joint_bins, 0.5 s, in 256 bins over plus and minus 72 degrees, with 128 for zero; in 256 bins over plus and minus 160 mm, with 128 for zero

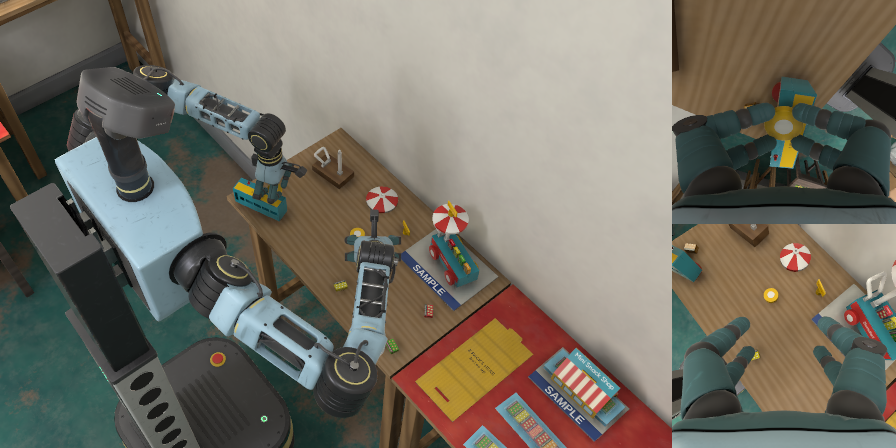R joints 53 79 -71 123 80 -39 81, 461 -201 152, 41 50 -76, 77 -64 0, 70, tips 19 -43 131, 19 43 131, -19 43 131, -19 -43 131. L joints 60 40 -80 109 65 -88 98, 411 117 78, 0 0 -100, -87 -50 0, 14, tips 19 15 108, 19 -16 108, -19 -15 108, -19 15 108. Torso joints 720. Base. Camera -186 -909 1578, 35 46 -81, 78 -63 -2

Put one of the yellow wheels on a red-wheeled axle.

128 128 128 128 128 128 128 160 128 128 128 128 128 128 128 128 128 128 128 128 127 128 128 128 127 129 127 0 128 128 128 128 128 128 128 128 128 128 128 128 128 128 128 128
